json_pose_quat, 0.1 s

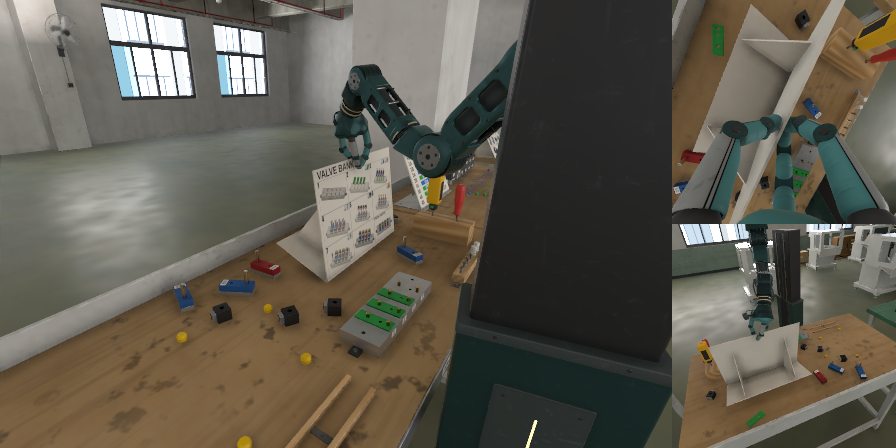R 354 440 284, 32 -12 -94, -24 -97 4, 0, tips 0 -11 152, 4 2 151, -6 4 152. Base. Camera -572 125 493, 85 36 -38, 39 -92 1
{"arm": {"position": [0.354, 0.440, 0.284], "rotation": [0.042, 0.978, -0.117, 0.167], "gripper": 0.000, "thumb": [0.000, -0.011, 0.152], "index": [0.004, 0.002, 0.151], "middle": [-0.006, 0.004, 0.152]}, "base": [0.000, 0.000, 0.000]}

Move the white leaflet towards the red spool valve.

{"arm": {"position": [0.350, 0.420, 0.290], "rotation": [0.030, 0.978, -0.119, 0.170], "gripper": 0.025, "thumb": [0.000, 0.014, 0.136], "index": [-0.023, -0.013, 0.128], "middle": [0.020, -0.012, 0.129]}}
